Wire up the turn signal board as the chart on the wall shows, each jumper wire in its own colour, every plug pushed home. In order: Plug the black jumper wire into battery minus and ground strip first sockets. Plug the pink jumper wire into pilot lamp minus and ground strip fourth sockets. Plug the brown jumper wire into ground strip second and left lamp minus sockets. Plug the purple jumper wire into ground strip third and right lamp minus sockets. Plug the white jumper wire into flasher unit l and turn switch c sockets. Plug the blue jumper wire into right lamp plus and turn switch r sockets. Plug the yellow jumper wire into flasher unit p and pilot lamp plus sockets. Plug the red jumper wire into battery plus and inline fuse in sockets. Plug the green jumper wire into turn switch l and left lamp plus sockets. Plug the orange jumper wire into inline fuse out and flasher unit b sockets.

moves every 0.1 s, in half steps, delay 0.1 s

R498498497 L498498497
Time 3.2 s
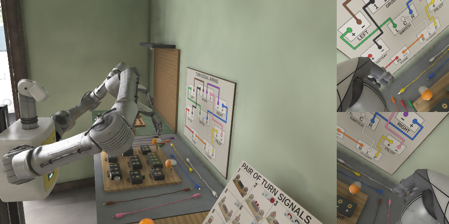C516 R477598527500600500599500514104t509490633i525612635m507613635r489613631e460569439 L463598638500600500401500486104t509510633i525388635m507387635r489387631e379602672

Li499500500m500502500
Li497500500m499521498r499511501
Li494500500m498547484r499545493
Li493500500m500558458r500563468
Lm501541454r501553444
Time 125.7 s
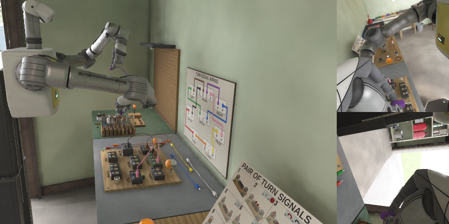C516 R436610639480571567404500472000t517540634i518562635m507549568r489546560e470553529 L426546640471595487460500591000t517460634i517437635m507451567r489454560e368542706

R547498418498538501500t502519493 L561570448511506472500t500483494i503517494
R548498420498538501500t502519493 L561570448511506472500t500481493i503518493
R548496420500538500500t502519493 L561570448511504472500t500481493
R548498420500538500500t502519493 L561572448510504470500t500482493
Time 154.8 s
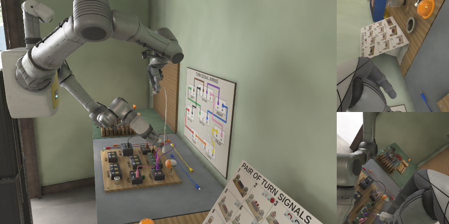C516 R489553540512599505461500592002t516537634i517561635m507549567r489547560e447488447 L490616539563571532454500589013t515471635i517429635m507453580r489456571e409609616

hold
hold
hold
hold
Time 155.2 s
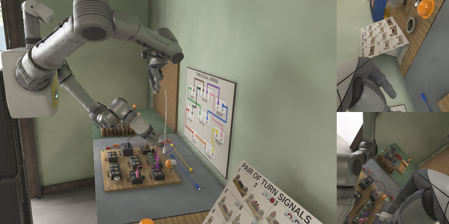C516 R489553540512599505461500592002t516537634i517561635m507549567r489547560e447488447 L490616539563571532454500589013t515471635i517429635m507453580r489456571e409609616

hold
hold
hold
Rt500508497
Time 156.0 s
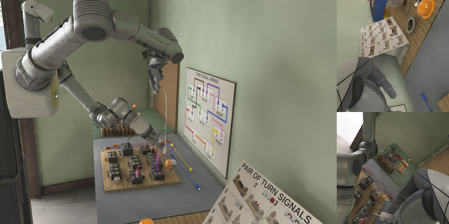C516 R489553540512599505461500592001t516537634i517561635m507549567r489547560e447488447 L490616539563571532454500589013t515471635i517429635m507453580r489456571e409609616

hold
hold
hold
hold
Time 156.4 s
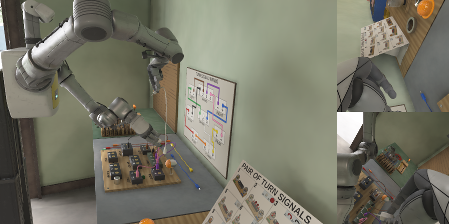C516 R489553540512599505461500592002t516537634i517561635m507549567r489547560e447488447 L490616539563571532454500589013t515471635i517429635m507453580r489456571e409609616

L504504505501494502500
L513512508501490502500
Rt500508498 L522520513500486503500
Rt500508498 L527528517500484503500
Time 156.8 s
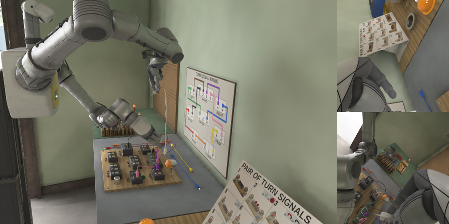C516 R489553540512599505461500592002t516537634i517561635m507549567r489547560e447488447 L492619540560571536449499586013t515471635i517429635m507453580r489456571e409609614

Rt500508498 L529530519
Rt500508497 L523528518500496500500
Rt500508497 L517524517
Rt500508497 L512518513t501497500i500501500
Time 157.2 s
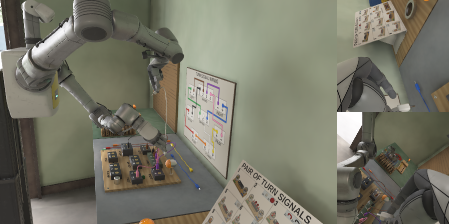C516 R489553540512599505461500592001t516537634i517561635m507549567r489547560e447488447 L498625543557572540444498583013t515471635i517429635m507453580r489456571e409609614

Rt500508498 L509512508t501494500i500504500
Rt500507498 L504506505t501494500i500504500
Rt500507498 L501502504t501495500i500505500
Rt500508498 Lt501495500i500505500
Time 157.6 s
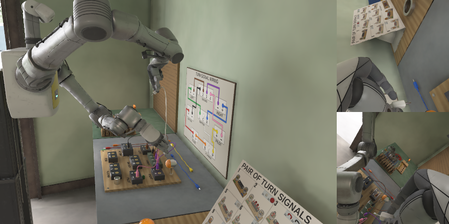C516 R489553540512599505461500592002t516537634i517561635m507549567r489547560e447488447 L500627545557572539445498583005t516464635i517433635m507453580r489456571e409610614

Rt500508498 Lt501495500i501505500
Rt500508498 Lt501495500i501505500
Rt500508498 Lt500497499i500503499
Rt500508498 Lt501490496i501511496m500500498r500500498
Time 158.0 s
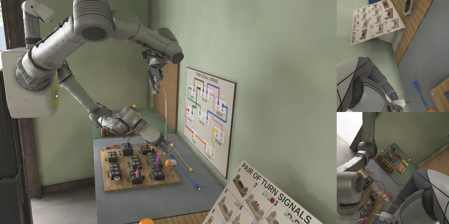C516 R489553540512599505461500592002t516537634i517561635m507549567r489547560e447488447 L500627545557572539445499583001t517461635i517436636m507453580r489456571e409610615

R497500502t500508498 Lt502483493i503517493m500500496r500500497
R491508504500498497500t500508498 L492498506500502500500t502480492i504519492r500500497
R482518506502496496500t500508497 L487498512500504500500t502481493m500500497r500500497
R473532507504492492500t500508497 L478498521499508498500t501482493m500500497r500500497
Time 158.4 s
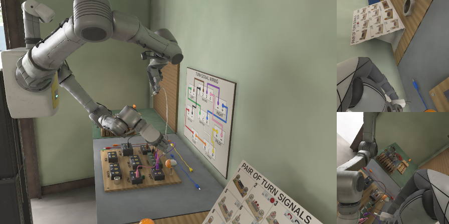C516 R488555540513599506459500591001t516537634i517561635m507549567r489547560e447488447 L499627546558572539446498584000t517460634i519437635m507453576r489456568e408610616

R464546512505490489500t500508497 L473496527499514498500t502482493m500500497r500500497
R455564516508486487500t500507498 L466498538498518501500t502482493m500500497r500499497
R446576517509484486500t500507498 L460498547500520503500t502482493m500500497r500499497
R441586518510482483500t500510497i501491496 L456500552500522503500t502482493m500500497r500499497e480494584
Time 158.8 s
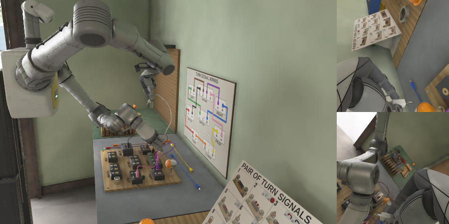C516 R480568543521597512451499587002t516537634i517561635m507549567r489547560e448494444 L493627553562572531456499590000t517459634i520437635m507453572r489456564e404612628

R440588517511482482500t501512497i502489496 L453500552498524501500e478490588
R439588518514480482500t500514496i502487495 L453500552498524501500t503482493m500499497r500499498
R439588518514480482500t501515495i503485495 L455498553500524503500
R439590518513480483500t501517494i503483493 L456498552500524503500
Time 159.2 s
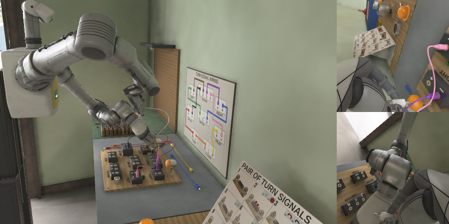C516 R468587547531592524439499580001t517538634i517561635m507549567r489547560e451503442 L484627563566573520472499596000t517459634i520437635m507452569r489454561e399610647

R440590517513480483500t501518494i503482493 L456498552498524501500
R441590518515480484500t501518494 L455500553498524501500
R441590518517482485500t501518494 L455500553500524503500
R440590517515482487500t501518494 L453500552500524503500
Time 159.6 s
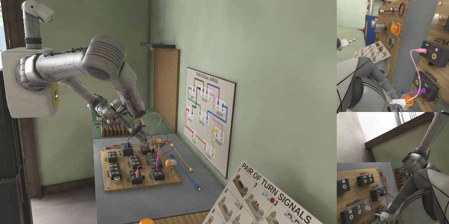C516 R457606552537585538429499570000t517538634i517561635m507549567r489547560e456520443 L475627573568573508489500599000t517459634i520437635m507452568r489454561e392603665

R442588515515482487500t501517493 L455502550500522503500
R446586515513482488500t501517493 L460508544500520503500
R452584513512486489500t501517493 L466516538500518503500
R461580511510490493500t501517494 L471530528500514500500
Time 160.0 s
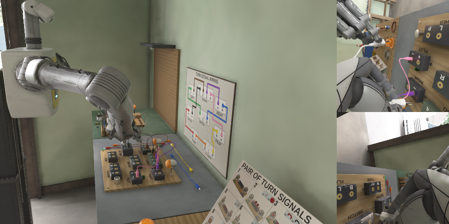C516 R446624555539577550421500561000t517538633i517561635m507549567r489547560e457541443 L467629581567574498504500600000t517459634i520437635m507452568r489454561e386594678

R469578508506492495500t501517494 L475542521500510500500
R475572506t501517494 L480552510
R482564506503498498500t501514495i503485494 L485556503t505482493i501519492r500499499
R488554504t500512496i502487495 L490552500t505482493
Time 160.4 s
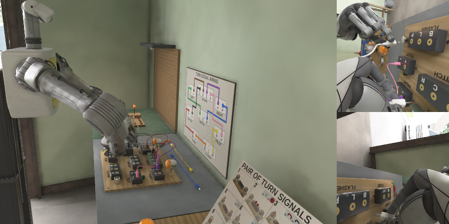C516 R442639557539574555419500558000t517538633i517561635m507549567r489547560e454559443 L463639584567574495508500600000t517459634i519437635m507452568r489454561e381596680

R490544500t500510497i502489496 L492544499t505482493
R491530502t500507498i501493497 L493530498t505482494i502519493
R494520502t500507498 L494522499t505482494
Rt500507498 Lt505482494
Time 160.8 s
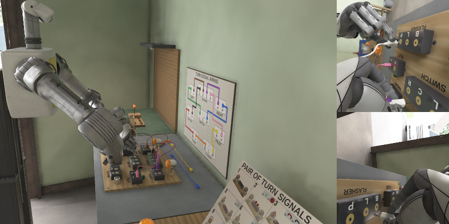C516 R440647557539574555419499558001t516537634i518561635m507549567r489547560e451567443 L462647583567574495508500600000t517459634i517437635m507452568r489453560e378599678

Rt500507498i501493498 L497502500t505482493
R497498500t500507498 Lt505482493
Rt500507498 Lt505482493
Rt500507498 Lt505482493
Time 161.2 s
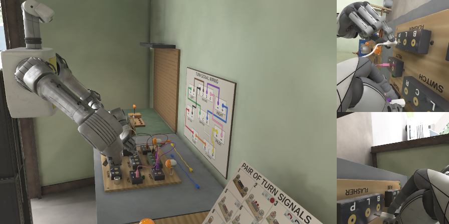C516 R440647557539574555419500558001t516537634i518561635m507549567r489547560e451567443 L462647583567574495508500600000t517459634i517437636m507452568r489453560e378600678

Rt500507498 Lt505483493
R500498500t500507498 Lt505483493
R502500499t500507498 L499498498t505483493
Rt500507498 Lt505483494i503519492
Rt500507498 Lt505483494
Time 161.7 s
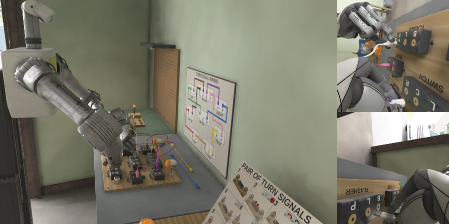C516 R441647557539574555419500558001t516537634i518561635m507549567r489547560e450567442 L462647583567574495508500600000t517459634i517437636m507452568r489453560e378600678

Lt505483494
Lt505482494
R496500501t500506499i501493498m500500501 L498502501498500501500t505484495i503516494
R494506499501500504500t500506499i501494498 L498506504496500501500t505485495i502515494
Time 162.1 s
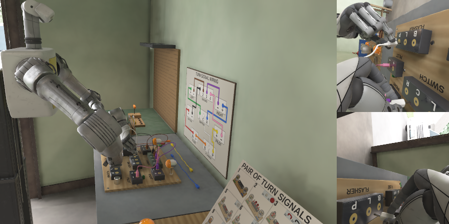C516 R441647557539574555419500558001t516537634i518561635m507549567r489547560e450568442 L462647583567574495508500600000t517460634i517437635m507452568r489453560e378600678

R496508498503500508500t500505498r500499501 L499508506493500500500t505486495i502514495
R496508498t500505498i500495498m500500501 L498508504t505487495
R496506498502500503500t500505498m500499502r500499502 L497508502497500500500t505488496i502513495
R497508500t500505499i500496499 L498510501t505488496
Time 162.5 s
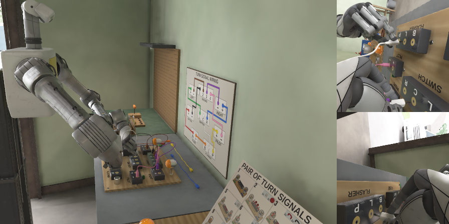C516 R440649557536575556419496558002t516537634i517561635m507549568r489546561e446572440 L462649584566574492508503600000t517460634i517437635m507452568r489453560e377600678

R497508500t500505499 L498510501t505488496
R498504501t500505499m500500501 Lt505489497i502513496
R497502500t500505499i501495498 L497502500t505489497
R495500496t500505499m500500501r500500501 Lt505489497
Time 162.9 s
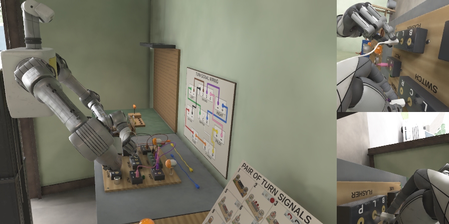C516 R440651556536575556419495558001t516537634i517562635m507548570r489546562e445574440 L462651584567574492508504600000t517460634i517437635m507452568r489453560e376600678

R494500495 L496500501t505489496
R492500493 L496500501t505489496
R494502495 L496502501t505489496
R495502496 Lt505489497
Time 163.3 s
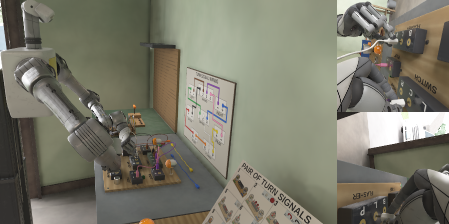C516 R439651555536575556419495558001t516537634i517561635m507548571r489546563e444574438 L462651584567574492508504600000t517460634i517437635m507452568r489453560e376601678

R496502498 L497502500t505489497
R497502500 Lt505489497
Lt505489496
Rt500507498i501493498r500500499 Lt505489496
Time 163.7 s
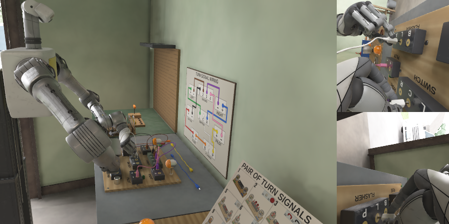C516 R439652555536575556419495558001t516537634i517561635m507548571r489546563e443575438 L462652584567574492508504600000t517460634i517437635m507452568r489453560e376601678

Rt500508498i501492498m500501499 Lt505489496
Rt501516495i502485495 L498502501t505481493i504520491r500500501
R498502501t503526490i505476489 Lt506470487i506530485
R498506501t503532485i506470484m500500499r500500499 L498504501t506469486i506531484
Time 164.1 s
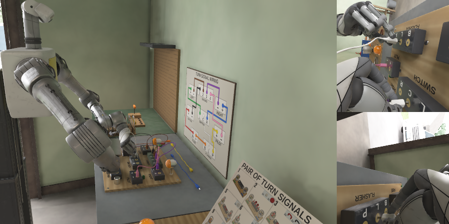C516 R439652555536575556419495558000t517538634i517561635m507549570r489546562e443575438 L462652584567574492508504600000t517460634i518437635m507452568r489453560e376601678

R500508500t503531485i506470484r500501499 L498508501
R501510502t503531485i506469484m500500499r500501498 L498510501
R500512503t503531486m500500499 L498512501r500500499
R500516503t503530486 L500516500
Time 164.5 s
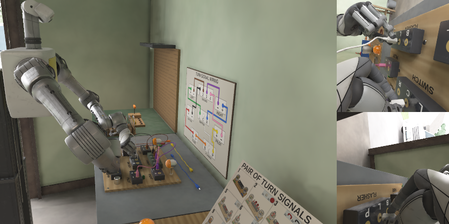C516 R439653555536575556419495558000t517539633i518561635m507549569r489547561e442576438 L462653584567574492508504600000t517459634i517438635m507452568r489453561e376601678

R502518503t503531486m500500499 L500520500
R502520503t504531486 L501518502
R502518503t503531486 L501518502
R501518504t503531486 L501520502
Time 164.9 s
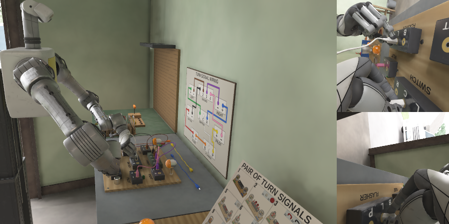C516 R439654555536574557419495558000t517539633i518560635m507549568r489547560e441578439 L462654584567574491508504600000t517459634i517438635m507452568r489453560e376602677

Rt503531486 Lt504469485
Rt504531486 Lt504469485
Rt504531486 Lt504469485
Rt504531486 Lt504469485
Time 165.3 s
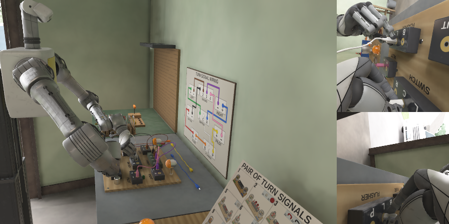C516 R439655555536574557419495558000t517539633i518560635m507549568r489547560e441578439 L462655584567574491508504600000t517459634i517438635m507452568r489453560e376602677

R501510502t502516494i503484493 L501512502t502483494i503516494
R501504502t500501500i500499500 L501506502t500500501i500501500
R502502503t500499500i500501500 L501502502t500501500i500499500
hold
R497496500t500500499 L496494501t500500499i500500499
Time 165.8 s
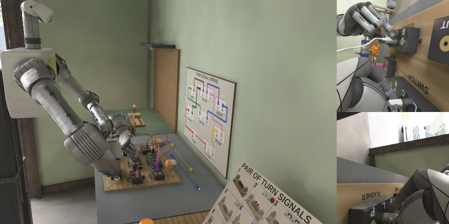C516 R440655555535575556419495558003t516537634i518563635m507549568r489547560e442578439 L462655584566574492508504600001t517461634i517435635m507452568r489453560e376602677

R491486492t500499500i500500499 L487484502t500501500
R484472482t499495500i499504499m500500501r500500501 L475472503t499505500i499496500m500500501r500500501
R478460474t499491500i499510499m500501504r500498505 L465460503t498510500i499491500m500501505r500502505
R478452469t498490500i498513500m500500505r500497507 L461454504t498512500i499486500m500501504r500503507
